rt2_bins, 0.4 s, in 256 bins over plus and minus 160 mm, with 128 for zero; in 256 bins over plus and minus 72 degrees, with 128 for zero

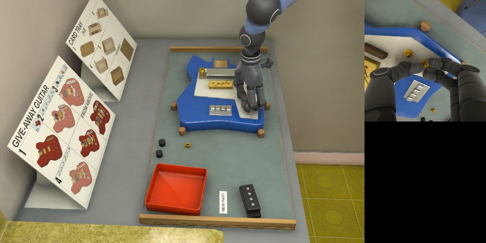R 680 -252 60, -1 0 -100, -68 73 1, 4, tips 0 -16 159, 15 15 161, -15 5 157. Base. Camera 490 762 911, 29 -68 -67, -93 -35 -5

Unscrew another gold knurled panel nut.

0 124 130 128 129 127 201 255 128 130 128 128 127 127 128 126 127 128 128 128
